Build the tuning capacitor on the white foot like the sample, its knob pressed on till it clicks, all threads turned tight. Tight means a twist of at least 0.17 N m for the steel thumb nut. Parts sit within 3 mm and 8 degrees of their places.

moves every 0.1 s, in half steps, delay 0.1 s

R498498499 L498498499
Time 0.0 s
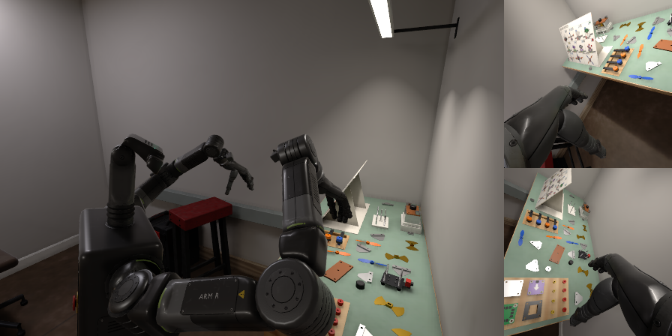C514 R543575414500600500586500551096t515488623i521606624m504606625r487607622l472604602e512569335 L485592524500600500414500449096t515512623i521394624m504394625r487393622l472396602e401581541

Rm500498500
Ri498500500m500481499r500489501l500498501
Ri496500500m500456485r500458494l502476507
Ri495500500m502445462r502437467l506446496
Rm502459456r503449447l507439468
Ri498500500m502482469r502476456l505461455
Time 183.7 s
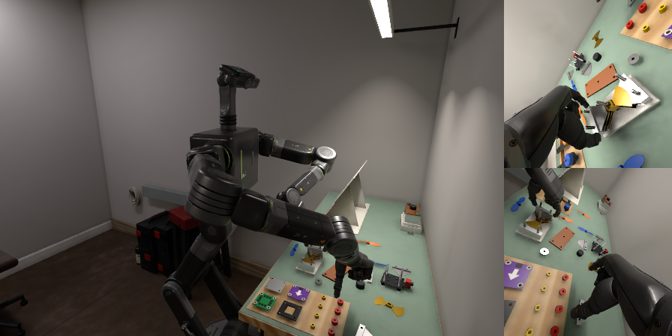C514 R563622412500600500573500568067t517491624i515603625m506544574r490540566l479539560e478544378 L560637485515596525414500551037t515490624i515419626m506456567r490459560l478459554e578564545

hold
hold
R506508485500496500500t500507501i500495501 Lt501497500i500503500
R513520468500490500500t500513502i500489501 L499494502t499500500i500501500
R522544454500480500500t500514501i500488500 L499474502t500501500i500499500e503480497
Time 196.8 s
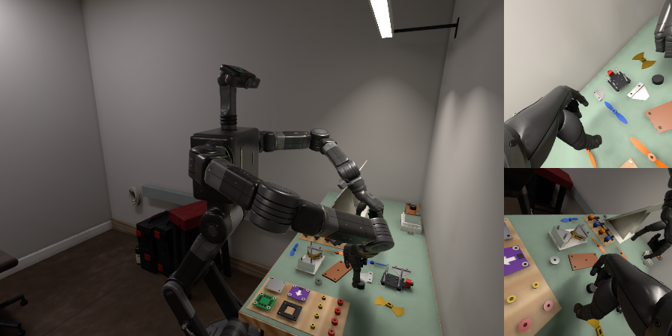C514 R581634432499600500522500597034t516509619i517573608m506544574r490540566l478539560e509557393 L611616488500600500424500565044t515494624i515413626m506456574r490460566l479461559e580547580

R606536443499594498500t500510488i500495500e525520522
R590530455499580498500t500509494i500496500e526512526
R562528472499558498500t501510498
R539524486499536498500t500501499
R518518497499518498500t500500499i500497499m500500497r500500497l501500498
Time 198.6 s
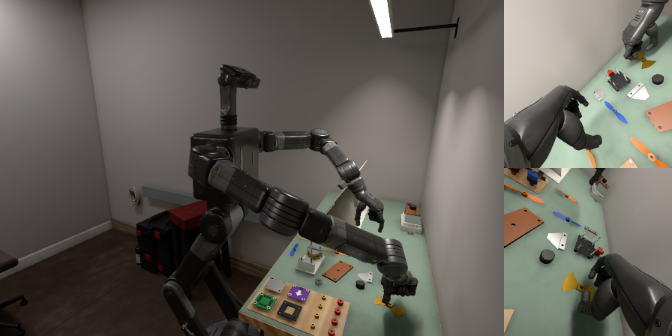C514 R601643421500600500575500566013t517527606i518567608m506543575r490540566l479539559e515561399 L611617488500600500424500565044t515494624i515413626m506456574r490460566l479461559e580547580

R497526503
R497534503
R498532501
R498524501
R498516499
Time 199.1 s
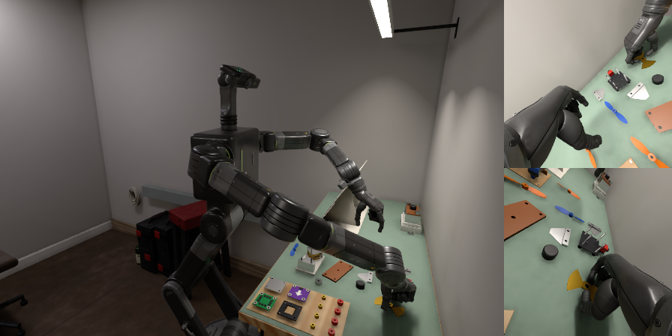C514 R601650422500600500575500566013t517527606i518567608m506543575r490540566l479539559e516567401 L611617488500600500424500565044t515494624i515413626m506456574r490460566l479461559e580547580

R499504502500500500500
R498500501
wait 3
Ri500499500
R498500499
hold
hold
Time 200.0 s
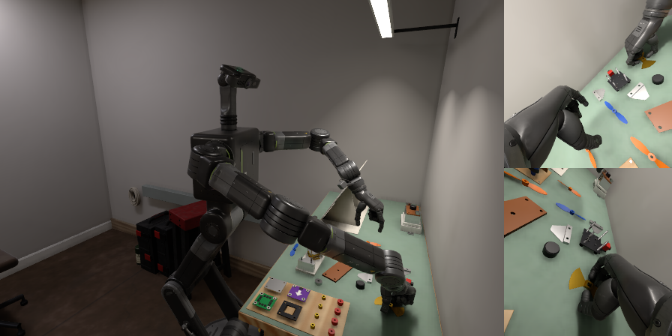C514 R601651422500600500575500566013t517527606i518566607m506543575r490540566l479539559e516568402 L611617488500600500424500565044t515494624i515413626m506456574r490460566l479461559e580547580

hold
Rt500504500i500496500
hold
Rt500504500i500496500
Rt500503500i500496500
Ri500496501
Rt500502500i500496500
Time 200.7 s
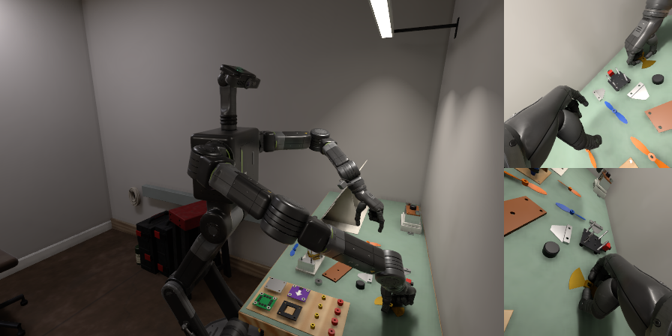C514 R601651422500600500575500566005t517532606i518561607m506543575r490540566l479539559e516568402 L611617488500600500424500565044t515494624i515413626m506456574r490460566l479461559e580547580

Rt500502500i500495500
Rt500503500
Rt500499500i500499500
Rt501502498i501498498m500500498r500500499l500500499
Rt501504497i501495497m500500497r500500497l500500497
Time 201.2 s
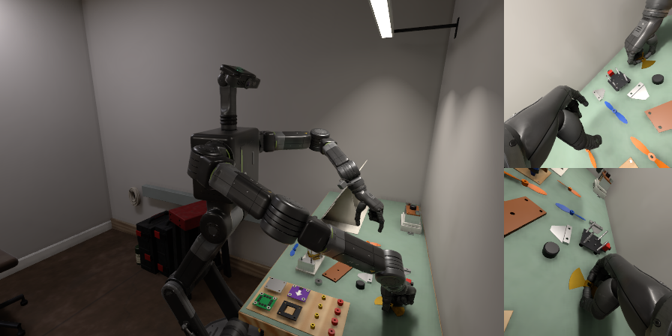C514 R601651422500600500575500566004t517533606i518559608m506543574r490540565l479539559e516568402 L611617488500600500424500565044t515494624i515413626m506456574r490460566l479461559e580547580

Rt501505497m500500497
R498496501t500505498i500494498m500500497r500500497l501500497
R498494501i501494498m500500497r500500497l501501498
R498484501m500500497l501501498
R496468501m500500497r500500497l500500498
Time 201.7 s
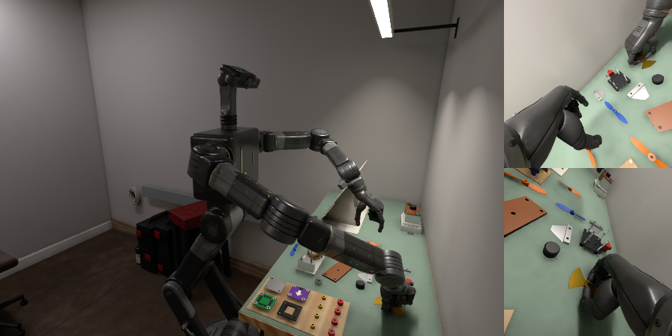C514 R601651422500600500575500566002t518534606i518559608m506543569r490540561l479540555e516567401 L611617488500600500424500565044t515494624i515413626m506456574r490460566l479461559e580547580

R482446499e486458471
R456430500500498500500m500500497r500501497l500500498e466436453
R428418504e445414440
R406410516500504500500m500500497l500501498
R404416530500514500500
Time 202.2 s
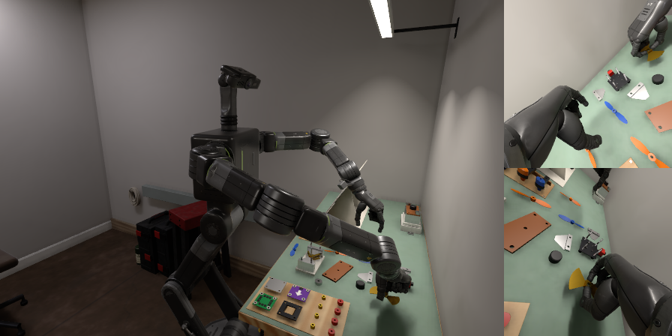C514 R590635422500600499575500566002t518534606i518559608m506543565r490541558l479540552e506551390 L611616488500600500424500565044t515494624i515413626m506456574r490460566l479461559e580547580

R414434546502522501500m500501498r500501499l500501499
R427450556502526501500e490374512
R441462552501526502500e511378532
R459474540499524502500m500501499r499501499l500501499e515412534
R470488531501520504500e506462516
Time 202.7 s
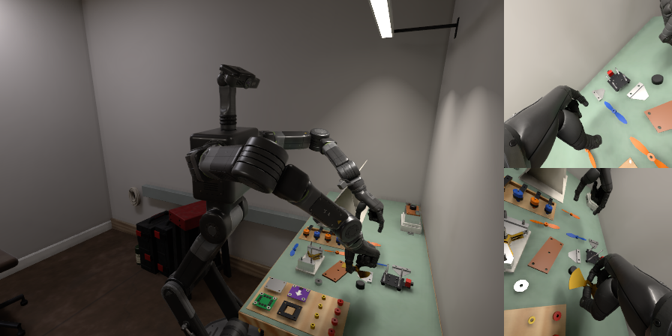C514 R574623432500600500586500551003t518534606i518559608m506544563r490542557l478541551e502524391 L611617488500600500424500565044t515494624i515413626m506456574r490460566l479461559e580547580

R479494529501518502500e499494502
R480494527502518501500e489514488
R481492528500516500500
R481492528500516500500
R482490526500516500500
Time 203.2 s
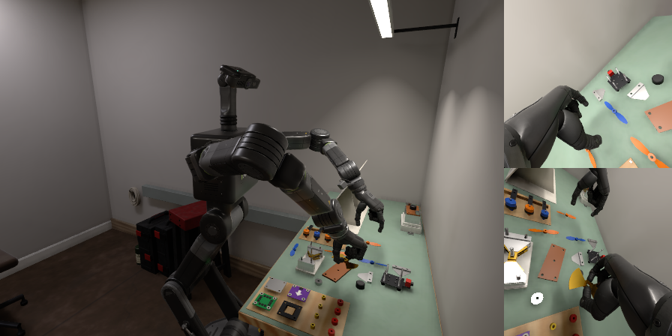C514 R570622438499600500592501540003t518534606i518559608m506545562r490542556l478542551e499527389 L611617488500600500424500565044t515494624i515413626m506456574r490460566l479461559e580547580

R482492526500518500500
R476494539500526500500
R463500570499548502500
R452504601498570499500
R449512618499586498500e614576566
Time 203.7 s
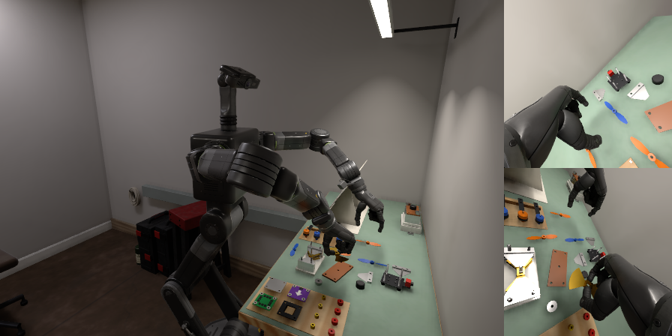C514 R562622452498600500600502509003t518534606i518559608m506545562r490542556l478542551e502538388 L610616488500600500424500565044t515494624i515413626m506456574r490460566l479461559e580547580

R451520617499588498500e635570602
R458528602500580500500e624572617
R464534579500564500500e592570606
R473534550500544500500
R483530524498524499500 L496498499
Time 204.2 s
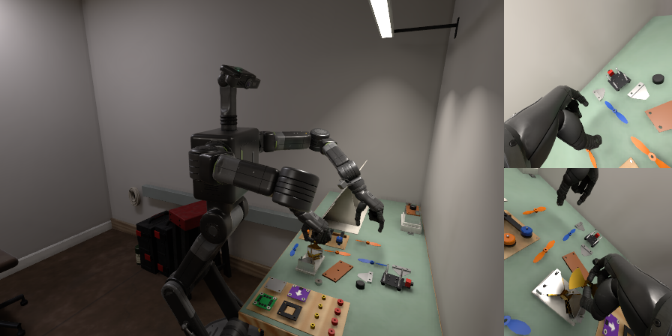C514 R554628473500600501589500455003t518534606i518559608m506545562r490542556l478542551e527555411 L611617488500600500424500565044t515494624i515413626m506456574r490460566l479461559e580547580

R491518508
hold
hold
R499498498500500500500
hold
R499498498500502500500
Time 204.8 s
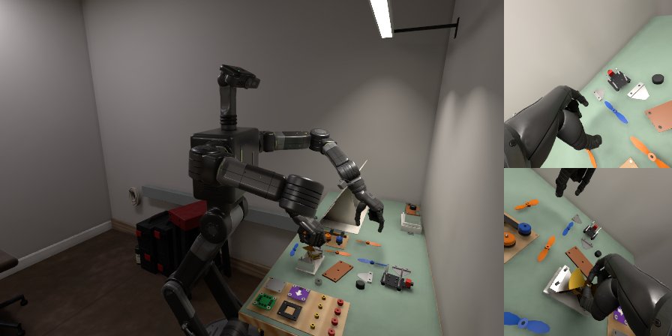C514 R553631475500600500586500449003t518534606i518559608m506545562r490542556l478542551e528558413 L611617488500600500424500565044t515494624i515413626m506456574r490460566l479461559e580547580

R499500498500504500500
hold
R497502497
R496504499
R496506499
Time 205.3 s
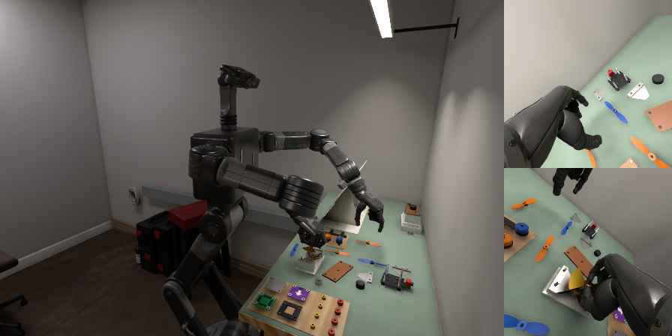C514 R553632474500600500585500447003t518534606i518559608m506545562r490542556l478542551e528558413 L611617488500600500424500565044t515494624i515413626m506456574r490460566l479461559e580547580

R498508499
R498508499
R498512499
R498518499
R498520499
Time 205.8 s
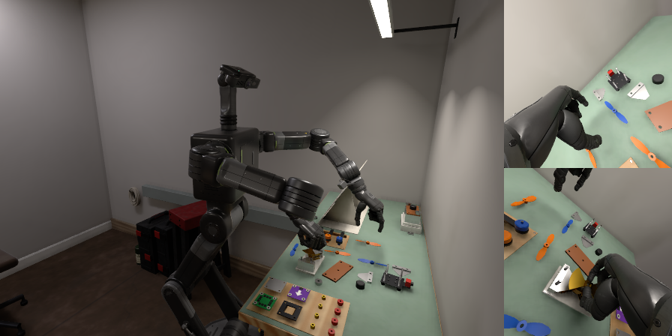C514 R553635474500600500585500447003t518534606i518559608m506545562r490542556l478542551e528560413 L611617488500600500424500565044t515494624i515413626m506456574r490460566l479461559e580547580

R498518499
R498514499
R498512499
R498510499
R498512499
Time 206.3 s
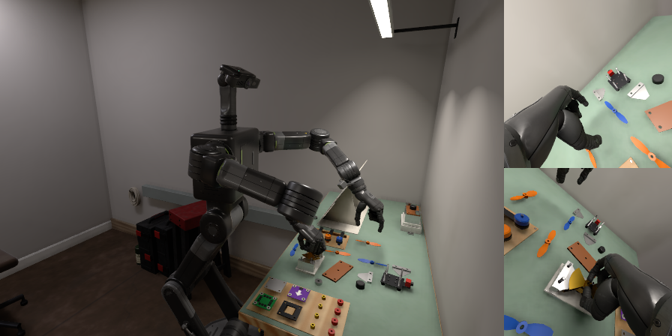C514 R553639474500600500585500447003t518534606i518559608m506545562r490542556l478542551e527563414 L611617488500600500424500565044t515494624i515413626m506456574r490460566l479461559e580547580

R498510499e503502505
R498508499
R498504499
hold
hold
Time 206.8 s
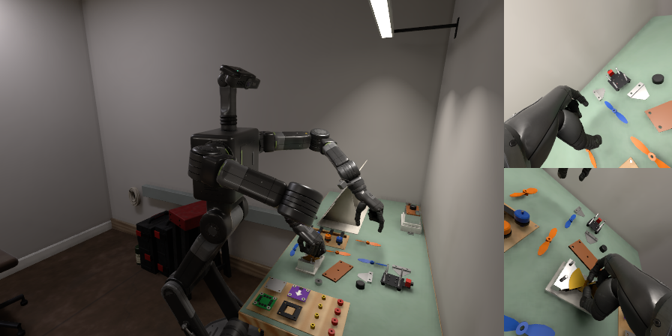C514 R553641474500600500585500447003t518534606i518559608m506545562r490542556l478542551e528564414 L611617488500600500424500565044t515494624i515413626m506456574r490460566l479461559e580547580

Rt501504499i501494497r500501500 L501500498t500501500i500499500
Rt500502499i500497498 L511510484
R498494499t500499500i500501500r500499500 L524524467500498500500
R498472499r500499500 L547542447500484500500
R499446498t500498500i500502500 L565552434500468500500e509536398
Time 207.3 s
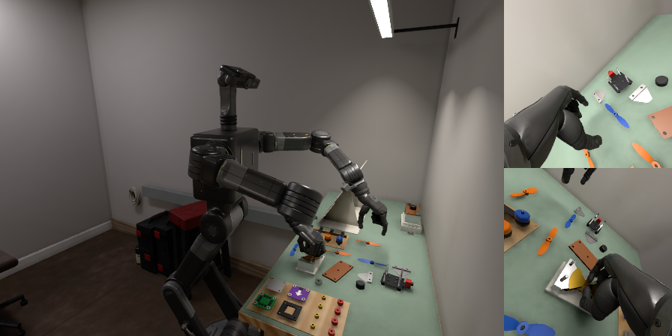C514 R553640474500600500585500447005t518533606i518560608m506545562r490542556l478542551e528563414 L615621483500600500422500563045t515494624i515412626m506456574r490460566l479461559e581550573

R503430490500494500500t500497501i500502500 L575558428501462498500e502542384
R507432477500480500500t500496500i500505500m500499502r500500501l500499501 L576558432501470498500e494544386
R523440444502452501500m500499506r500498503l501497503 L564556444e487548402
R536448413502424501500i499503500r500499506l500499504e395404380 L552548457499498498500e482542424
R546458386500408500500m500500506r500499504l501498504e362408374 L533538472499506498500
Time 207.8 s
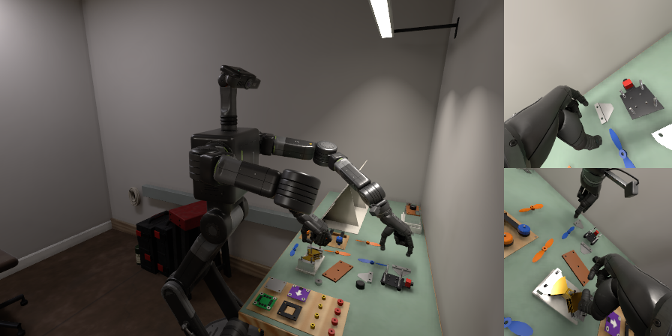C514 R557625465499600500596501472011t518529606i518565608m506544567r490540559l478540553e518547400 L632635469499600501412499547045t515494624i515412626m506456574r490460566l479461559e580561549

R545466380500406500500m500500506r500500503l501499505e361416399 L520528483499508498500
R538476399501424498500r500500502e392436435 L509518492
R527480429502448499500m500500502r500500502l500501503
R517488457501466498500m500500502r500500502l500500502
R516492465500472500500r500500502
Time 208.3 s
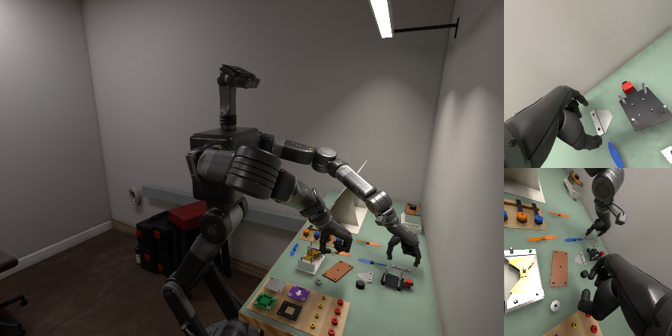C514 R565620444499600500596501527011t518529606i517565608m506544573r490540563l479539559e497532386 L634639466500600500414500551045t515494624i515412626m506456574r490460566l479461559e578564544

R512494466500472500500r500500502
R513492464500472500500r500500502
R511492464500472500500e512444524
R513492464498474499500e511458520
R514492467499478498500e499490504
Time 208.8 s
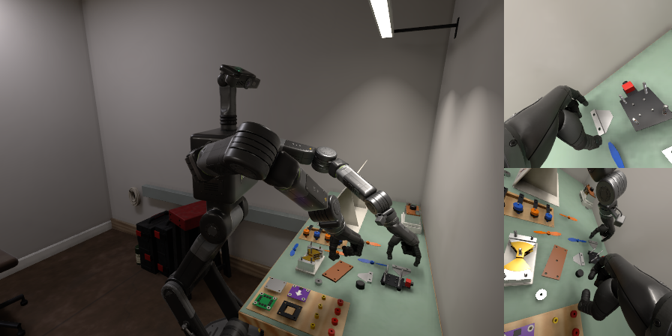C514 R569619434499600500587501549011t518529606i517565608m506544574r490540566l479539559e497522389 L634639466500600500414500550045t515494624i515412626m506456574r490460566l479461559e578564545

R512494472501478498500e479534477
R507496475500478500500e469566464
R503496474500476500500
R506496473500476500500
R506498473500476500500
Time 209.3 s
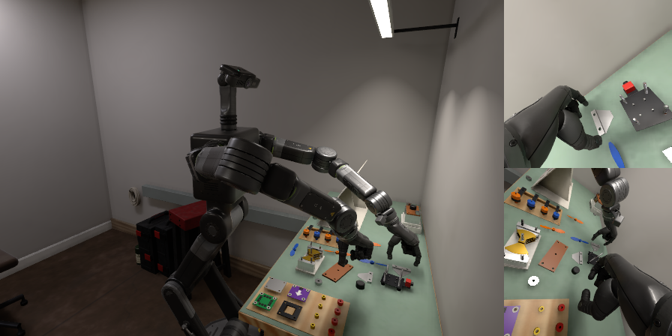C514 R571618428500600500578500563011t518529606i517565608m506544574r490540566l479539559e491533383 L635639466500600500414500550045t515494624i515412626m506456574r490460566l479461559e578564545

R508504473500476500500
R505508476500478500500
R502508486500484500500
hold
hold
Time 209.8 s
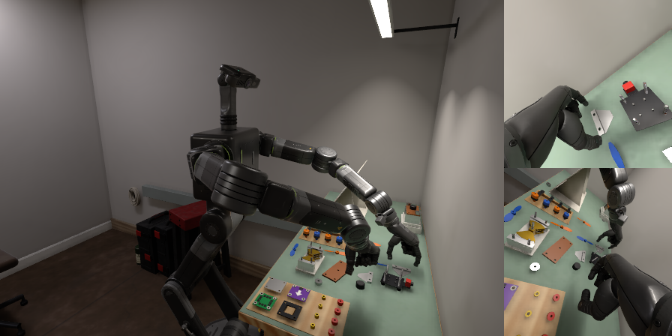C514 R572620423499600501568500573011t518529606i517565608m506544574r490540566l479539559e490541382 L635639466500600500414500550045t515494624i515412626m506456574r490460566l479461559e578564545

hold
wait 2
L499510504500502500500
L501524504
L499532504
L499530504
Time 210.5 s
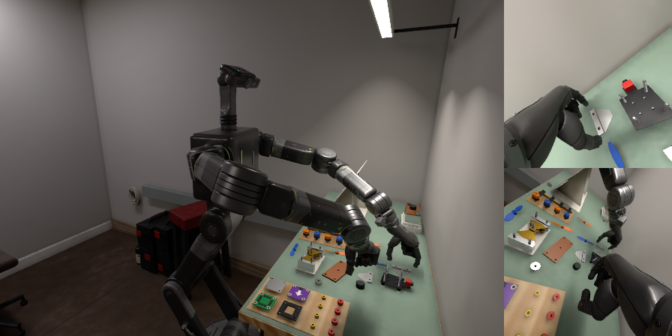C514 R572620423499600500568500573011t518529606i517565608m506544574r490540566l479539559e490541382 L635643466500600500414500551045t515494624i515412626m506456574r490460566l479461559e577566544

L497522503
L499514502
hold
hold
L497500503
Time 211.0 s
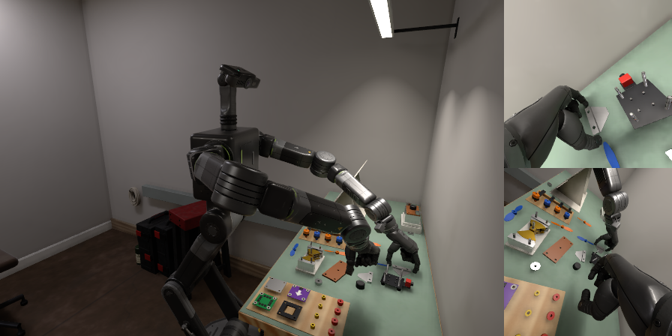C514 R572620423499600500568500573011t518529606i517565608m506544574r490540566l479539559e490541382 L635646466500600500414500551045t515494624i515413626m506456574r490460566l479461559e576569542

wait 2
Lt500496500i500504500
hold
Lt500496500
Lt500496500i500504500
Li500504500
Lt500496500i500505500
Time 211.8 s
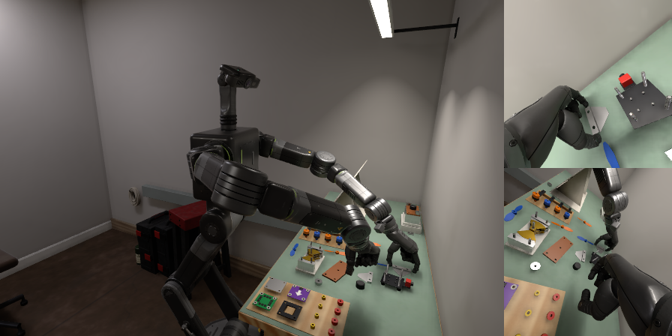C514 R572620423499600500568500573011t518529606i517565608m506544574r490540566l479539559e490541382 L635646466500600500414500551041t515491624i515414625m506456574r490460566l479461559e576569543

Li500505500
Lt500496500
Lt501500500i500501500
Lt501496500i501505500m500500499r500500499l500500499
L499498504t501495500i501506500m500500497r500500497l501500497
L499496504
L497484503t500495500i500506500m500500497r500500497
L494464505500498500500i500506500m500500497r500500497l500500498
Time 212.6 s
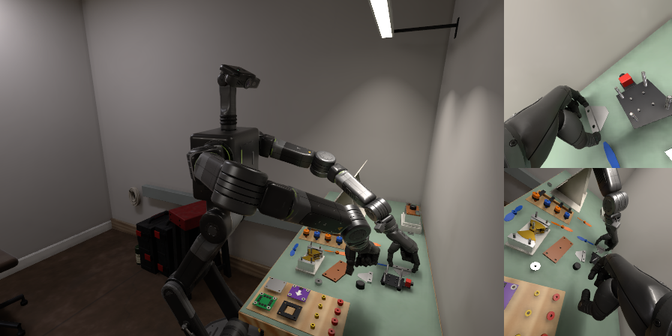C514 R572620423499600500568500573011t518529606i517565608m506544574r490540566l479539559e490541382 L635646466500600500414500551037t515489625i515417625m506456571r490460563l479461557e577568543

L475444514500496500500t500494500m500500497
L444434529500492500500m500500497r500499498l500499498e523448563
L411430541500496500500e522442581
L384432549499506502500e516442594
L365436550499520502500r499499499l500499499e509454592
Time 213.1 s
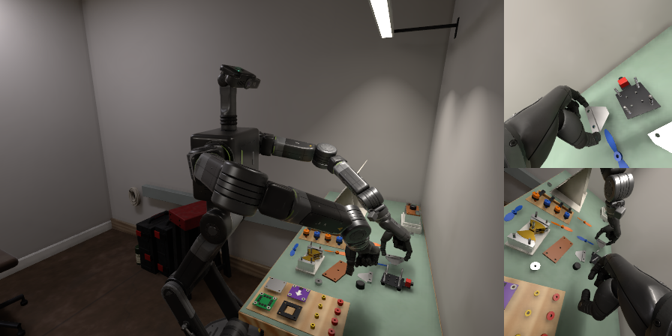C514 R572620423499600501568500573011t518529606i517565608m506544574r490540566l479539559e490540382 L624633471501600500413500549037t515488625i515417626m506456567r490459560l479460554e581557558

L355448547501530502500e502462586
L351456540501532502500e498474566
L346468534501526502500e497482547
R499498502 L345480532499512502500e497496524
L345490530500496500500
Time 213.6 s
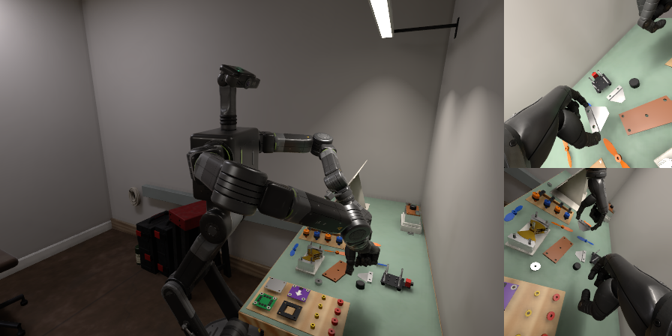C514 R572620423499600500568500573011t518529606i517565608m506544574r490540566l479539559e490541382 L586622482500600500424500565037t515488625i515417626m506456567r490459559l478459554e581551573

L357502527502484501500
L377514521501476502500
L412524516501476502500e498542449
L449530510500482500500e498534464
L476528505
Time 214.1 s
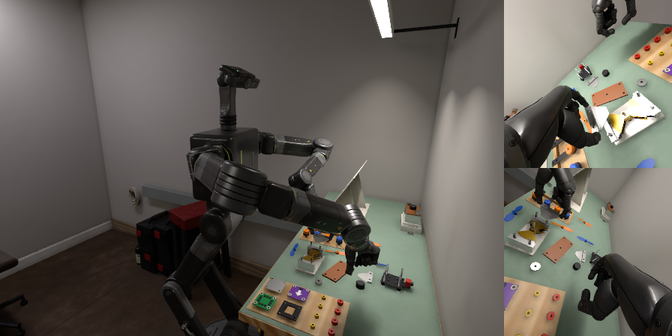C514 R572620423499600500568500573011t518529606i517565608m506544574r490540566l479539559e490541382 L562625486500600500416500554037t515488625i515417626m506456567r490459559l478459554e581560565

hold
hold
L499498504
hold
hold
L498500501
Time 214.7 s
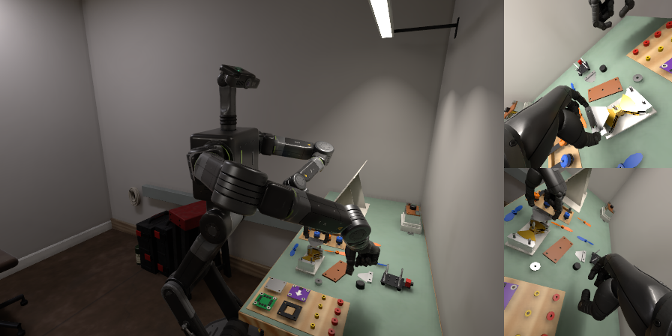C514 R572620423499600500568500573011t518529606i517565608m506544574r490540566l479539559e490541382 L560628486500600500415500552037t515488625i515417626m506456567r490459559l478459554e581561564

L498502499500498500500
L498506499
L498506501
L497506503
L497506503
L499508502
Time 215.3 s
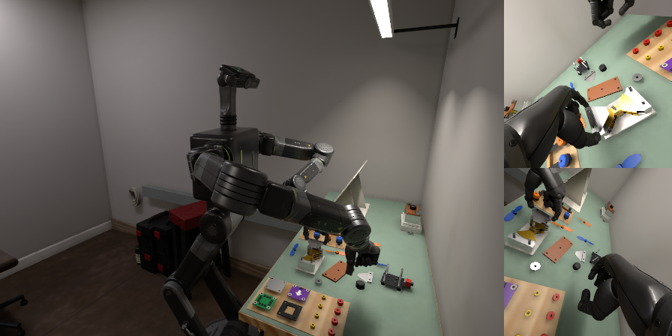C514 R572620423499600500568500573011t518529606i517565608m506544574r490540566l479539559e490541382 L560630486500600500414500551037t515488625i515417626m506456567r490459559l478459554e580563564

L499510502
L499510502
L499508502
L499510502
L499512504
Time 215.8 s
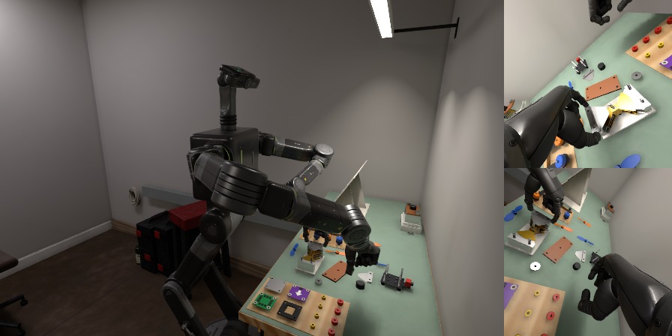C514 R572620423499600500568500573011t518529606i517565608m506544574r490540566l479539559e490541382 L560633486500600500414500551037t515488625i515417626m506456567r490459559l478459554e580565563

L497510503
L499508504
L499504502
L499504502
hold
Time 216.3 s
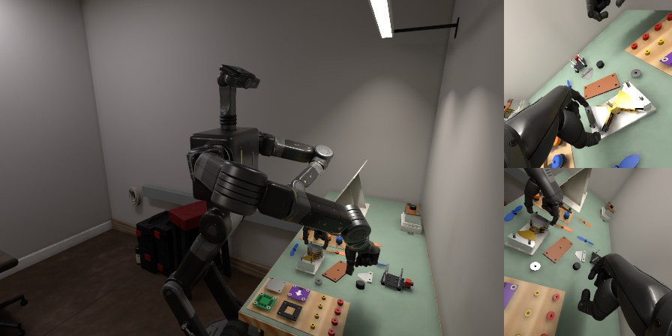C514 R572620423499600500568500573011t518529606i517565608m506544574r490540566l479539559e490541382 L560635486500600500414500551037t515488625i515417626m506456567r490459559l478459554e580566564

hold
hold
Rt500500501i500501501
Rt500495508i498508510
Rt501481517i497522517
Rt500471517i498530515
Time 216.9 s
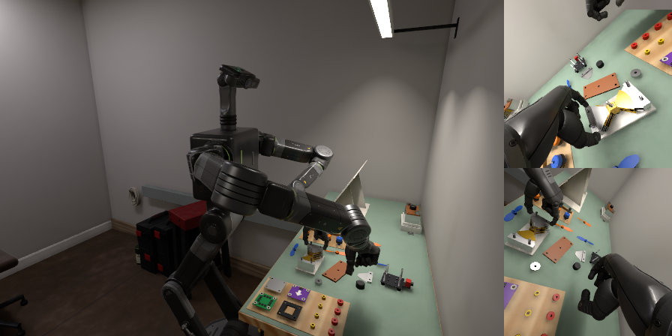C514 R572620423499600500568500573016t518526611i516571615m506544574r490540566l479539559e490541382 L560635486500600500414500551037t515488625i515417626m506456567r490459559l478459554e580566564

Rt498468509i500529505
Rt498478501
Rt498488498i501508498
hold
hold
